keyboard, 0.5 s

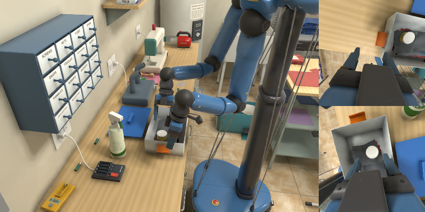R 15 763 1028, -9 90 -42, -98 0 20, 67. L 48 733 832, -20 98 5, 18 -1 98, 70. Base. Camera 884, 0 55 83, 100 0 0

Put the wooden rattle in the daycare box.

R> d14 r14 w137 i2 e29 l1 x29
